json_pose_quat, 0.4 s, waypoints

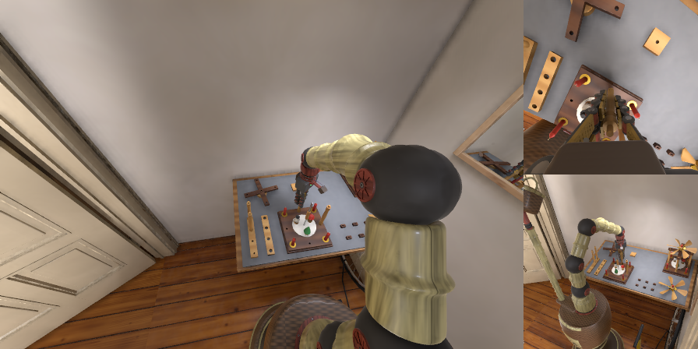R 553 12 124, 0 -1 -100, 68 -73 0, 15. Base. Camera 57 193 825, 69 1 -72, 2 -100 0
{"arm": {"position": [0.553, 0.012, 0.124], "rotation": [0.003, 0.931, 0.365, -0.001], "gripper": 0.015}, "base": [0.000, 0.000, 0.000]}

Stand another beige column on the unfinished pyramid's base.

{"arm": {"position": [0.552, 0.012, 0.120], "rotation": [0.004, 0.926, 0.377, 0.002], "gripper": 0.000}}
